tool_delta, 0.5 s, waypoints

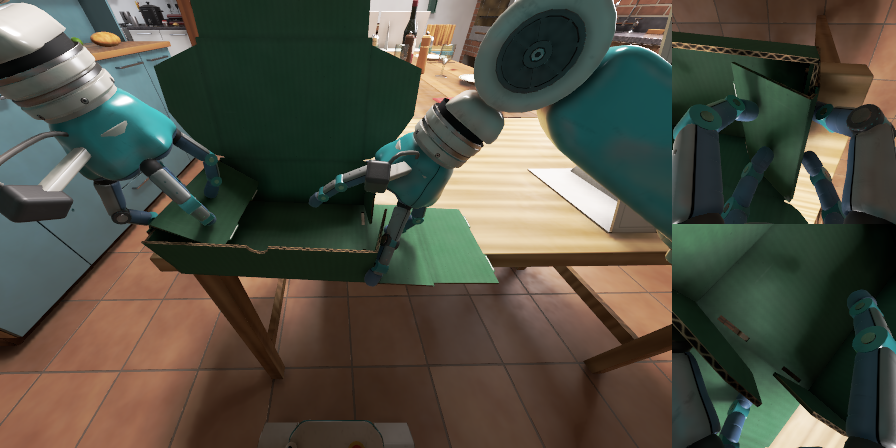R 39 207 233, -47 87 15, 5 -14 99, 126, tips 0 -93 110, 72 0 124, 0 101 103, -45 0 121. L -178 171 222, 17 96 22, -67 28 -69, 44, tips 0 35 122, 37 0 122, 0 -22 120, -32 0 123. Base. Head 0 43. Camera 1012, 0 68 73, 100 0 0

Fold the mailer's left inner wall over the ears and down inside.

R503496502500500501500t500496496i500500500m500498502r492500500 L502500504500501499486t500491499i498500500m500503499r501500500 B500500499 E500500
